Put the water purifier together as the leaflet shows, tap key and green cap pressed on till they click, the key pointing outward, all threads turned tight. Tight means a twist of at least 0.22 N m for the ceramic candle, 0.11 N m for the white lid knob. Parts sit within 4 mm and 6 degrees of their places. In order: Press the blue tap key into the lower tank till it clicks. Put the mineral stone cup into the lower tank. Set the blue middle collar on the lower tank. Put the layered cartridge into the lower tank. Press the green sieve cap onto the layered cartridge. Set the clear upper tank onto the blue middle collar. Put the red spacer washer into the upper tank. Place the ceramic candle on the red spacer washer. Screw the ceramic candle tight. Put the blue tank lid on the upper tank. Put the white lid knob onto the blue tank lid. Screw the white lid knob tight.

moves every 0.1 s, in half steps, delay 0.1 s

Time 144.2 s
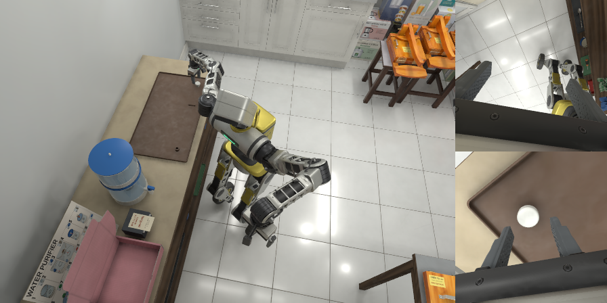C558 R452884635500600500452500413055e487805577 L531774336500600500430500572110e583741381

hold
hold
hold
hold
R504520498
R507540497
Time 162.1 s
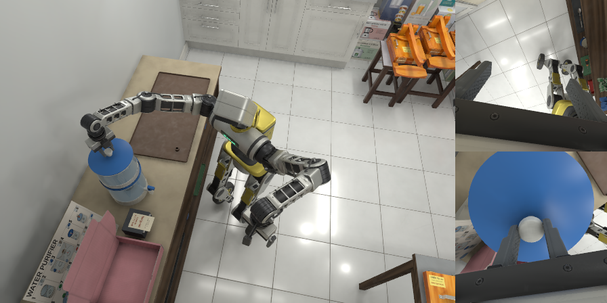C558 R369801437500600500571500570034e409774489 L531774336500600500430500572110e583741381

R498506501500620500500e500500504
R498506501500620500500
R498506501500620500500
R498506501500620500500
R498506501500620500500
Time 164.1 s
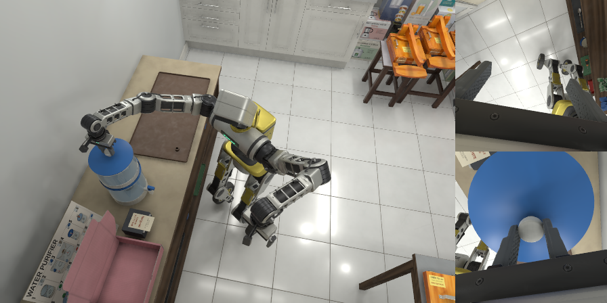C558 R369802437500600500405500531034e409775489 L531774336500600500430500572110e583741381

hold
R498506501500500500513
R498502501
R498498501500492500500
R500494500500452500500e503490501
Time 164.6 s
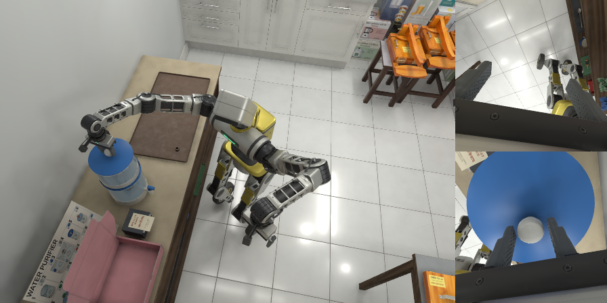C558 R369802437500600500406500534047e409776489 L531774336500600500430500572110e583741381

R501496497500408500500
R500500500500388500500
R500502500500384500500
R500500500500384500500
R500500500500384500500e501498502
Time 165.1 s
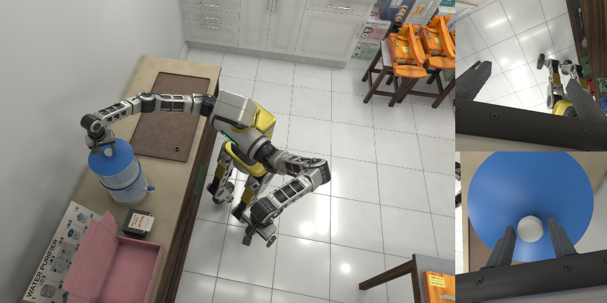C558 R369801437500600500409500458047e409775489 L531774336500600500430500572110e583740381

R500500500500384500500
R500500500500384500500
R500500500500386500500
R500500500500386500500e500496500
R500500500500384500500
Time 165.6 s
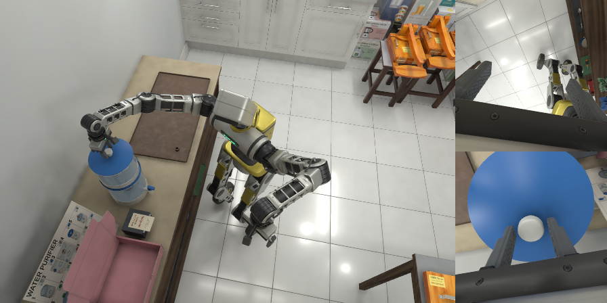C558 R369801437500600500494500400047e409775489 L531774336500600500430500572110e583741381

R500500500500384500500
R500500500502384499500
R500500500500384500500e502496499
R500500500500384500500
R498500501501384502500
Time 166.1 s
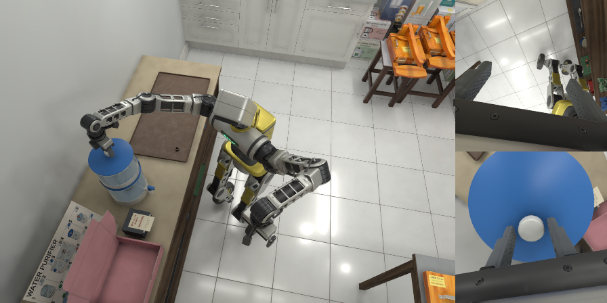C558 R369801437500600500585500448047e409775489 L531774336500600500430500572110e583741381

R500500500500384500500
R500500500500384500500e501496502
R500500500500384500500
R500500500500384500500
R500500500500384500500
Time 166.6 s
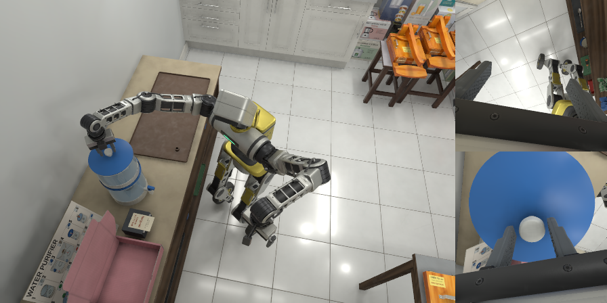C558 R369801437500600500580500560047e409775489 L531774336500600500430500572110e583741381

R500500500500384500500
R500500500500386500500e502496504
R500500500500386500500
R500500500498384501500
R500500500498392501460
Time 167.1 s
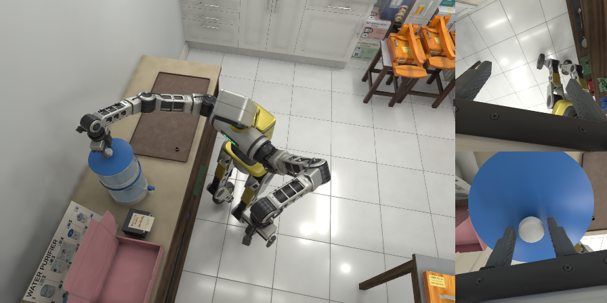C558 R369801437500600500496500600047e409774489 L531774336500600500430500572110e583741381

R500500500500432500460
R500500500500474500465
hold
R500500500500500500500
hold
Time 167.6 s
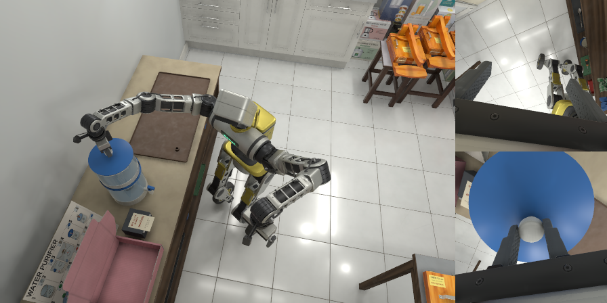C558 R369801437500600500446500584034e409775489 L531774336500600500430500572110e583741381

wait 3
R500504500500520500500
R500508500500558500500
R500510500500584500500
R500512500500594500500
R500514500501594497500
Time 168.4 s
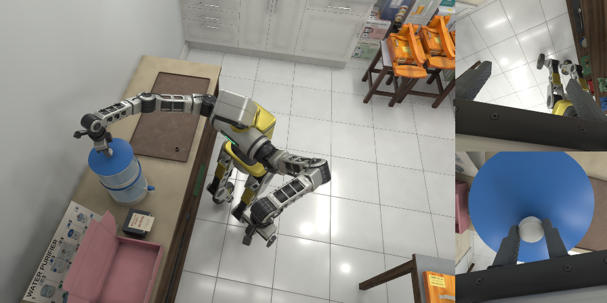C558 R369801437500600500479500598034e409775490 L531774336500600500430500572110e583741381

R500514500501594497500
R499514498499594498500
R499514498499594498500
R499514498499596498500
R499514498499596498500
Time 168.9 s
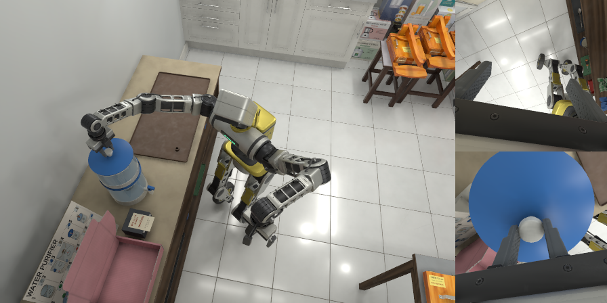C558 R369801437500600500561500579034e409776489 L531774336500600500430500572110e583741381

R499514498500594500500
R499514498500594500500
R499514498500594500500
R498512496500594500500
R498512496499594498500
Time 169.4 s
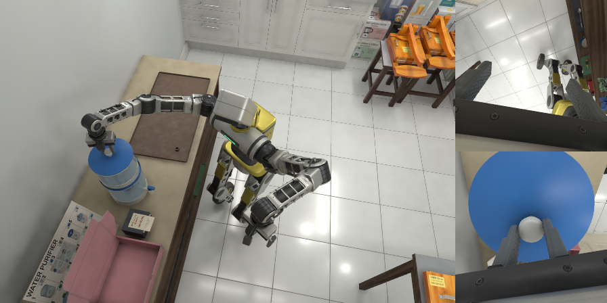C558 R369801437499600500600500495034e408778489 L531774336500600500430500572110e583741381

R498514496499596498500
R497514499502596499500
R497514499501594497500
R497514499499594498500
R497514499499596498500
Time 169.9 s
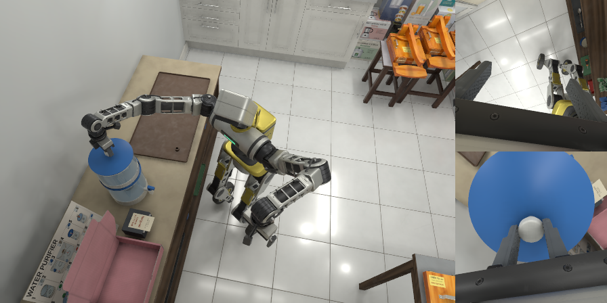C558 R369801437500600500567500426034e408778488 L531774336500600500430500572110e583741381

R497514499499596498500
R497514499499594498500
R497514499499594498500
R497514499499596498500
R496514500499596498500
